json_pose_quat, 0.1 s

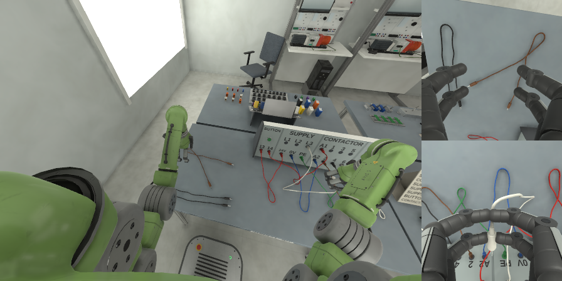R 482 -452 1054, 0 1 -100, 0 100 1, 0, tips 19 -7 129, 18 4 128, -18 11 131, -18 -12 132. L 483 248 1056, 0 0 -100, 99 12 0, 68, tips 18 42 144, 18 -42 144, -18 -42 144, -18 42 144. Base. Head 14 50. Camera 108 17 1663, 62 16 -77, 25 -97 0
{"right": {"position": [0.482, -0.452, 1.054], "rotation": [0.000, 0.000, -1.000, -0.003], "gripper": 0.000, "thumb": [0.019, -0.007, 0.129], "index": [0.018, 0.004, 0.128], "middle": [-0.018, 0.011, 0.131], "ring": [-0.018, -0.012, 0.132]}, "left": {"position": [0.483, 0.248, 1.056], "rotation": [0.000, 0.665, 0.747, 0.000], "gripper": 0.068, "thumb": [0.018, 0.042, 0.144], "index": [0.018, -0.042, 0.144], "middle": [-0.018, -0.042, 0.144], "ring": [-0.018, 0.042, 0.144]}, "base": [0.000, 0.000, 0.000], "head": [0.252, 0.875]}

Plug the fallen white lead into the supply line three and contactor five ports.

{"right": {"thumb": [0.018, 0.000, 0.124], "index": [0.018, -0.005, 0.122], "middle": [-0.018, -0.007, 0.121], "ring": [-0.018, 0.007, 0.121]}, "left": {"position": [0.483, 0.249, 1.056]}, "base": [0.001, -0.002, 0.000]}
